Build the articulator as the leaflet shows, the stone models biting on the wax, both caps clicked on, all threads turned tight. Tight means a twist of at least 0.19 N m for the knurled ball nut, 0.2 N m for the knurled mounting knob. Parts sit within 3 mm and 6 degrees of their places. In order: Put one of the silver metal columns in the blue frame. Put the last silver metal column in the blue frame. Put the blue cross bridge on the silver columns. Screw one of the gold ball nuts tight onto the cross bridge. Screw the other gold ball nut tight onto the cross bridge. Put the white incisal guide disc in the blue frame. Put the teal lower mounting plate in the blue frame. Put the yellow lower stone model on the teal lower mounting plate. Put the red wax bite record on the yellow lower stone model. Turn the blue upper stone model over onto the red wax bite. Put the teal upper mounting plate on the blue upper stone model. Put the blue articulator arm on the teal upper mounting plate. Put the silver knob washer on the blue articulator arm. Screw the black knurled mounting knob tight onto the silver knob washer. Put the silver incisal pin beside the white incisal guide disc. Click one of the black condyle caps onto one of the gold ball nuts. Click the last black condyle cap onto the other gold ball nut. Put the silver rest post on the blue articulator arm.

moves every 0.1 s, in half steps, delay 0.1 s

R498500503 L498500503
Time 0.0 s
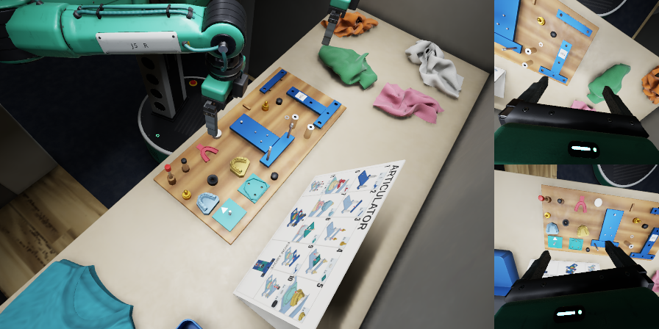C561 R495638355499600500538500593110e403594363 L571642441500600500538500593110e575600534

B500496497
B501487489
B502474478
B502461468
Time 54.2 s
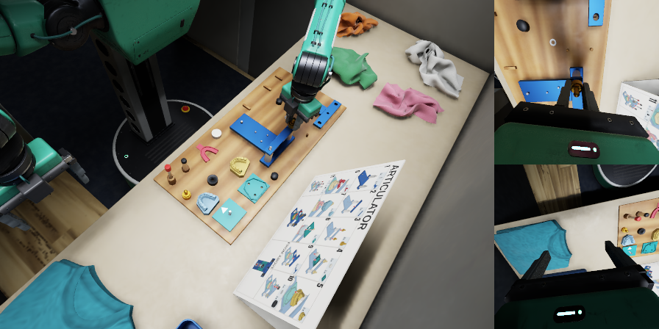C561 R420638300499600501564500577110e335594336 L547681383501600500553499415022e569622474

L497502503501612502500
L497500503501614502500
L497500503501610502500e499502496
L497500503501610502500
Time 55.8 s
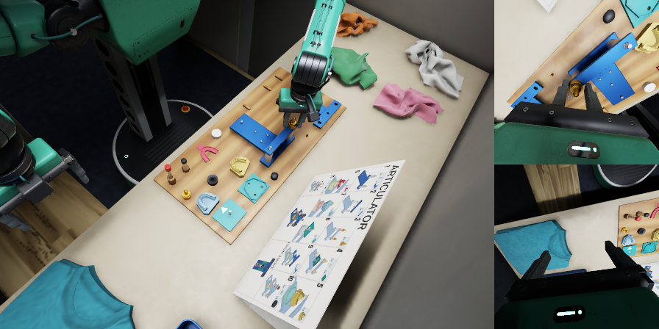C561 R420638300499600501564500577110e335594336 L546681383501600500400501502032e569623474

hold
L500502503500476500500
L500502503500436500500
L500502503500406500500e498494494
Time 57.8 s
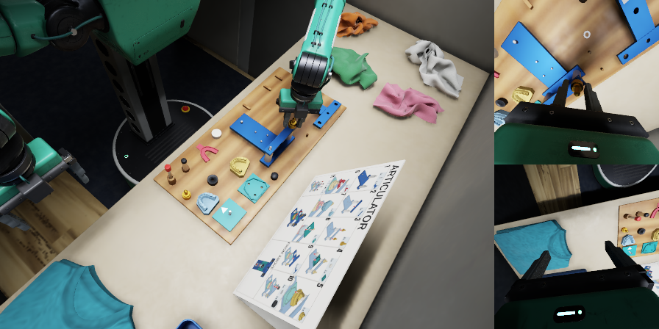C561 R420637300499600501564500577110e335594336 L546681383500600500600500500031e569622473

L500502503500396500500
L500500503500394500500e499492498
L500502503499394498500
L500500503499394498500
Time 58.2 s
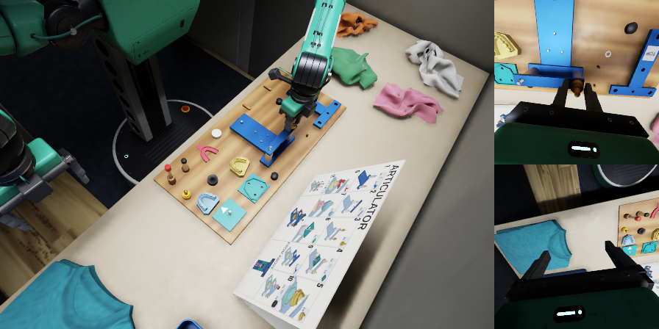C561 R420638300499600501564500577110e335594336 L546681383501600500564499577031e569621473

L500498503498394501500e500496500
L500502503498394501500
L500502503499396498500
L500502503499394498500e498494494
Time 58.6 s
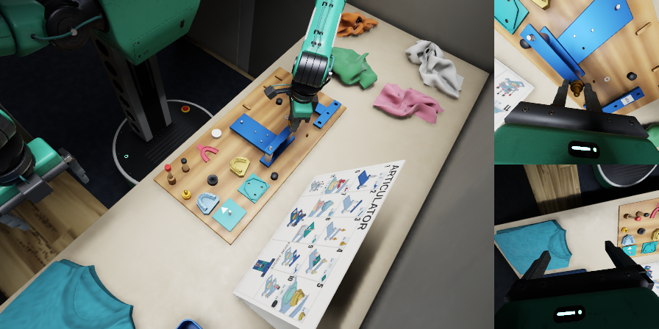C561 R420637300499600501564500577110e335594336 L546681383500600500490500599031e569620473

L498500501500394500500
L500500503500418500500
L500500503499460498500
hold
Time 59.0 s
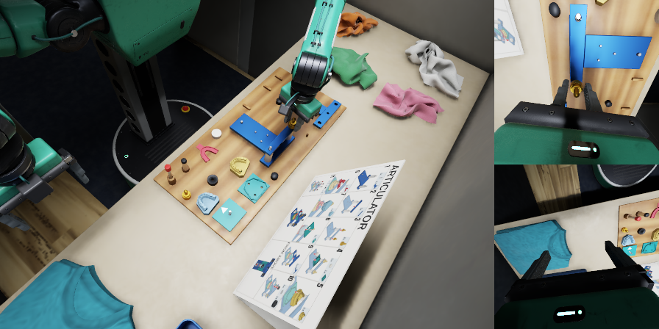C561 R420637300499600501564500577110e335594336 L546681383501600500431500573031e569620473

L500502503500500500500
L500500503500500500469
hold
hold
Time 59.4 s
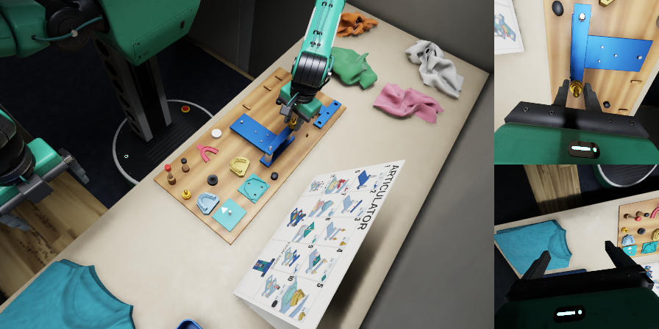C561 R420638300499600501564500577110e335594336 L546681383501600500430501572022e569620473

hold
L500502503500510500500
L500502503500524500500
L500504503500550500500
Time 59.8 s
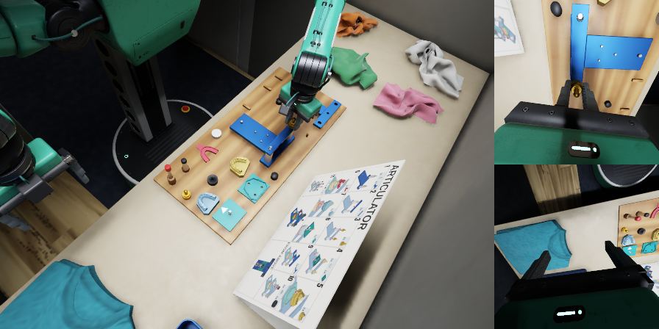C561 R420638300499600501564500577110e335594336 L546681383501600500432501573022e569620473

L500504503501582502500e500500500
L500504503501604502500
L500504503501610502500
L500502503501610502500e498500494
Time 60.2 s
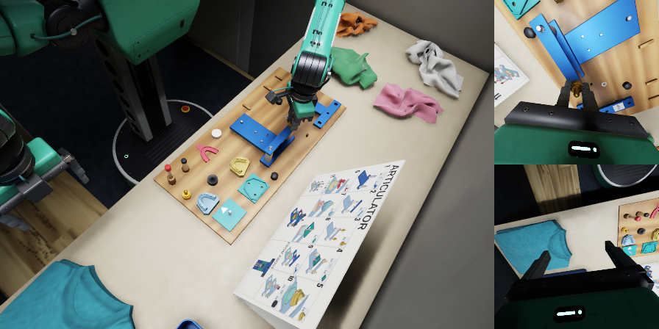C561 R420637300499600500564500577110e335594336 L546681383501600500491501600022e569620474

L500502503501610502500
L500502500501610502500
L500502500501612502500e499504496
L498502501500612500500
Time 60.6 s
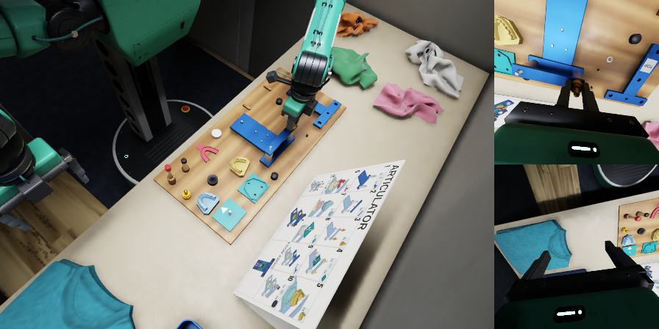C561 R420637300499600500564500577110e335594336 L546681383500600500566500575022e569621474

L498502501500612500500e499500496
L498502501500612500500
L498502501500610500500
L497502503500610500500e498498494
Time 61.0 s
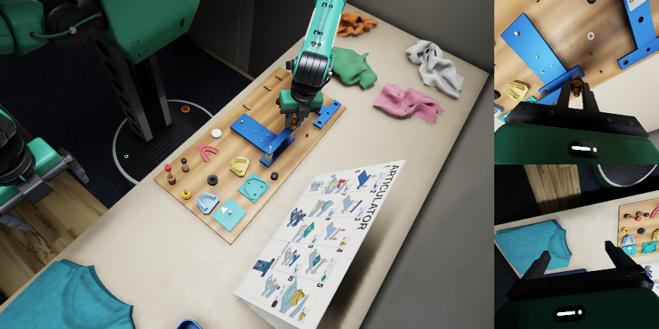C561 R420637300499600500564500577110e335593335 L547681383501600500600499501022e569622474

L496502501500610500500
L496502501502612499500
L496502501501610502500e498498494
L497502503501610502500
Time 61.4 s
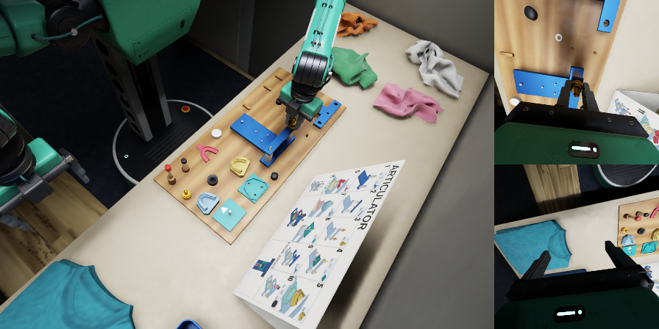C561 R420637300499600501564500577110e335594336 L547681383501600500569499428022e569622474

L496502501500612500500
L496502501501612502500
L495502504501610502500e499502496
L495502504501610502500
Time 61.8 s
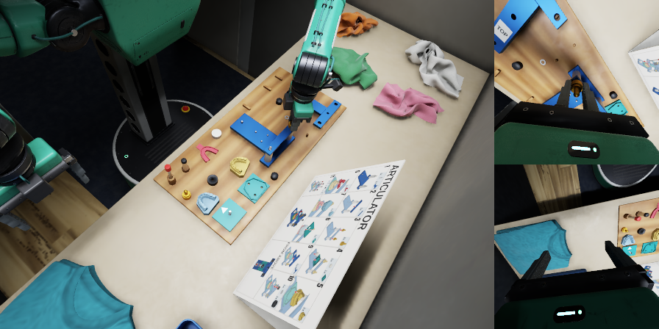C561 R420637300499600500564500577110e335594336 L547681383501600500495500400022e569623474

L495502504501612502500e498498494
L497502503501612502500
L497502503501610502500
L497502503501610502500e498498494
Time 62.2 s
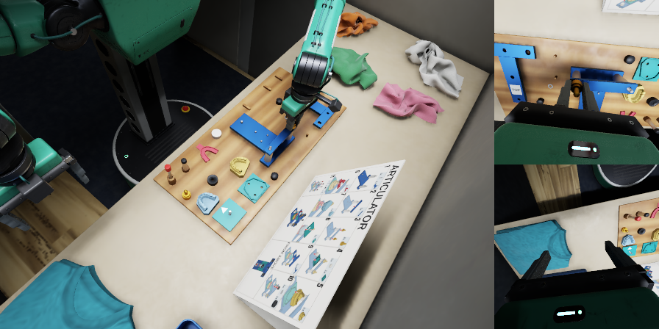C561 R420638300499600500564500577110e335594336 L547681383501600499423500437022e569623474

L497502503503610500500
L497502503502586499500
L498502504500544500500
hold
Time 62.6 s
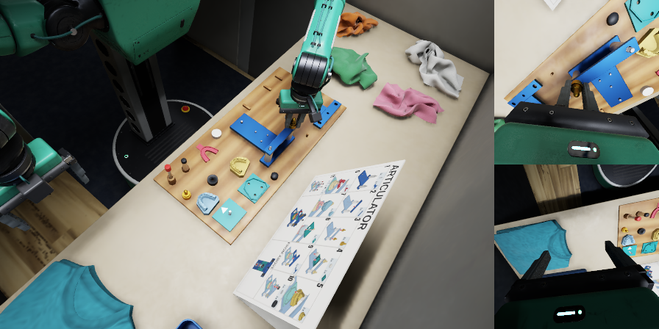C561 R420638300499600501564500577110e335594336 L546681383501600500400501497022e569623473

hold
L498500504500498500510
L498500504500498500509
hold
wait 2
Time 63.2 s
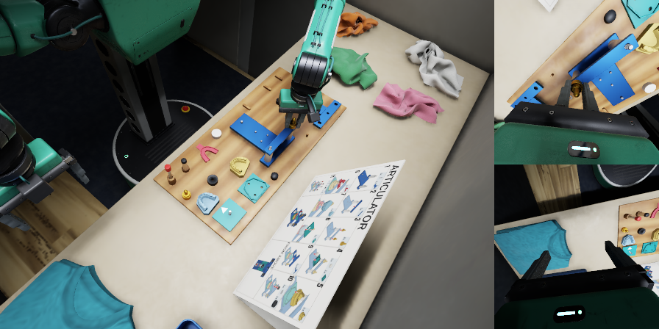C561 R420638300499600501564500577110e335594336 L546681383501600500400501502024e569623474

L500502503
L500502503500492500500
L500502503500456500500
L498500501500418500500e499494498
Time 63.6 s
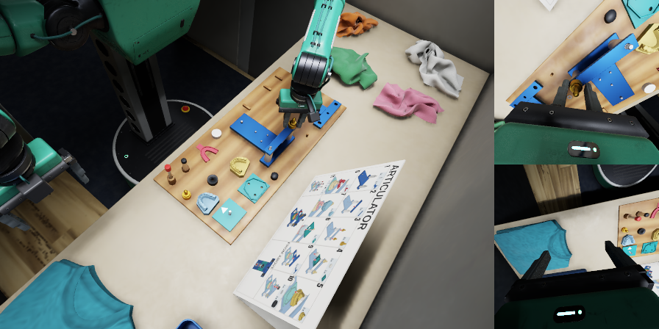C561 R420638300499600501564500577110e335594336 L546681383501600500400501499031e569623474

L498500501500400500500
L500500503499394498500
L501502502499392498500e500498500
L501502502500396500500
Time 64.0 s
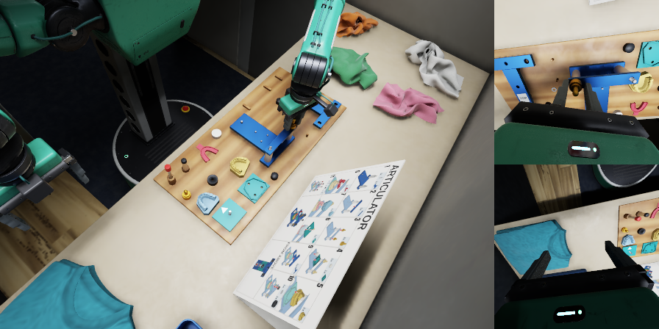C561 R420638300499600501564500577110e335594336 L546681383501600500423501436031e569623474

Re504496499 L500500503500394500500e499494496
L498502504499394498500
L500500503499394498500
L500500503500394500500e499494498
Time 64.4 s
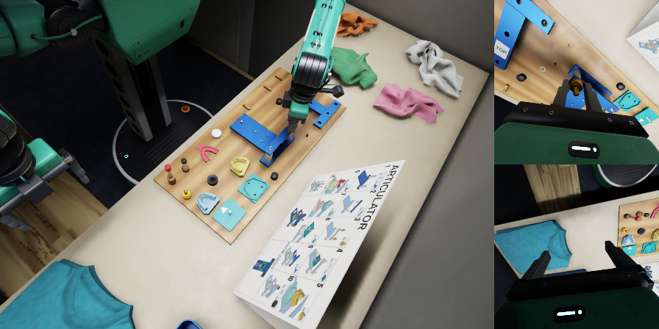C561 R420638300499600501564500577110e335594336 L546681383501600500490500400031e569622474

L500502503500394500500
L500500503500394500500
L500500503500394500500
L500502503500394500500e500496500
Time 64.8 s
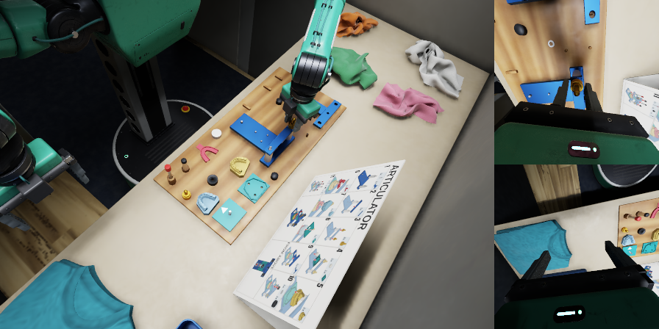C561 R420637300499600500564500577110e335594336 L546681383501600500564500423031e569622473

L500502503499394498500
L500502503499396498500
L500502503500396500500e500498500
L501500502500394500500
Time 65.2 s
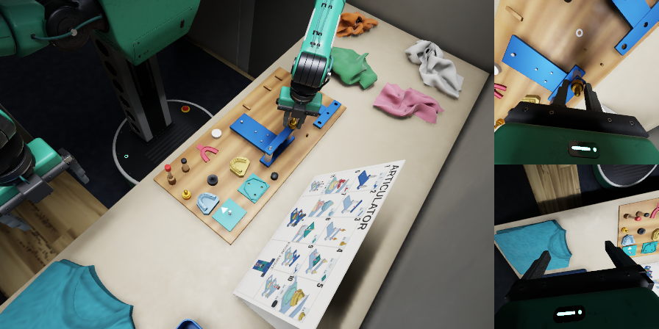C561 R420638300499600501564500577110e335594336 L546681383501600500598499481031e569622474

L500500503499394498500
L500502503499394498500e499494498
L500500503500396500500
L498500501498394501500
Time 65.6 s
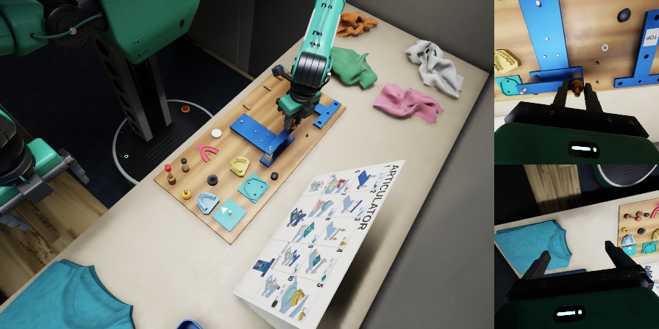C561 R420638300499600500564500577110e335594336 L546681383501600500577499563031e569621473

L498500501497396500500
L500502503499394498500e500496500
L500500503500394500500
L500500503500396500500e499490498
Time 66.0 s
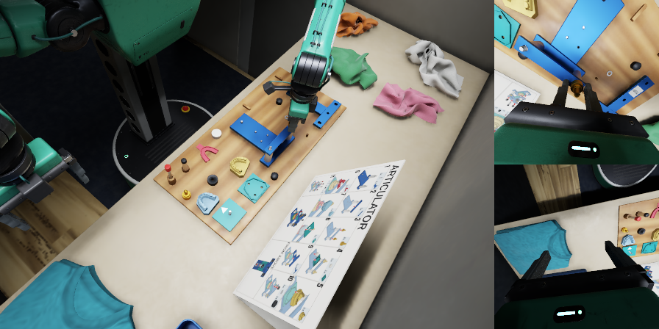C561 R420637300499600501564500577110e335594336 L546681383501600500509500600031e569621473

L500502503500396500500
L500500503499402498500
L500500503499436498500
hold
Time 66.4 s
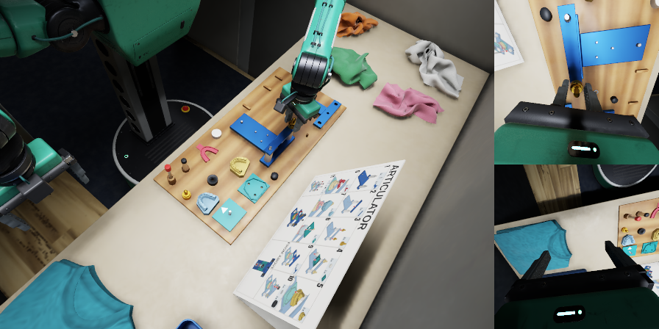C561 R420638300499600501564500577110e335594336 L546681383501600500438500579031e569620473

hold
L500502503500500500469
hold
hold
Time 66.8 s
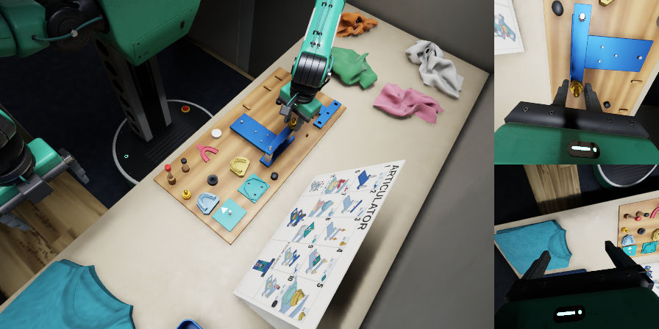C561 R420638300499600501564500577110e335594336 L546681383501600500430501572031e569620473

hold
L500502503500504500500
L500504503500516500500
L500506503500534500500
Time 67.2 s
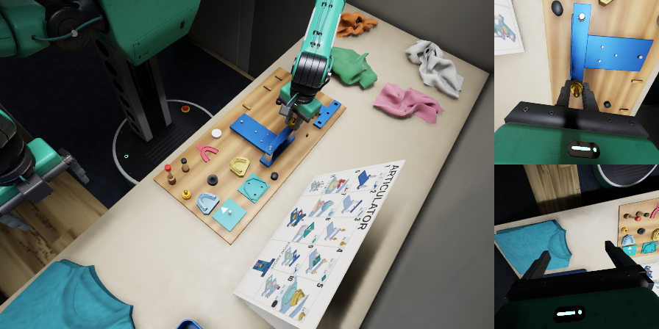C561 R420638300499600501564500577110e335594336 L546681383501600500431501572022e569620473

L500506503500564500500e500498500
L500506503501590502500
L500506503501602502500
L500506503501602502500e500506500
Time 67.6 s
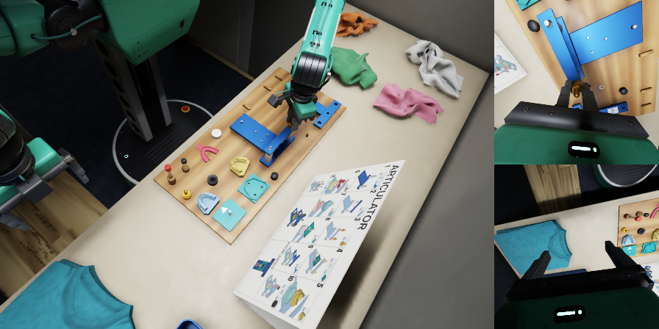C561 R420637300499600500564500577110e335594336 L546681383501600500477500597022e569620473

L500506503501606502500
L500506503501606502500e499504496
L501506502501604502500
L500506500501604502500
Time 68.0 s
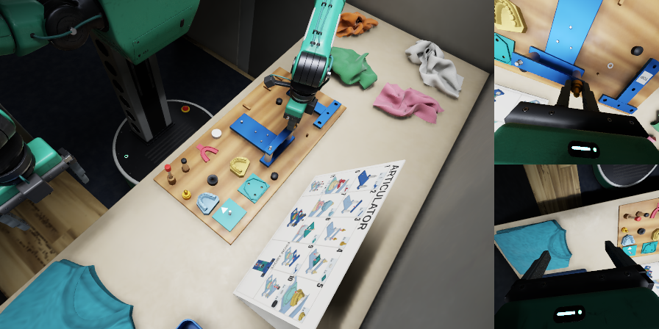C561 R420637300499600500564500577110e335594336 L546681383501600499551500586022e569621474

L500506500501604502500e498502494
L500506500500606500500
L500506500500604500500
L500506500500604500500e498498494
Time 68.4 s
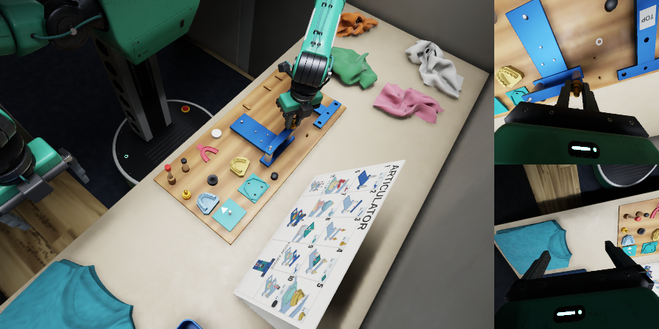C561 R420638300499600500564500577110e335594336 L546681383501600500596500526022e569622474

L498506501500606500500
L497506500500606500500
L497506500500604500500
L497506500500604500500e499502496
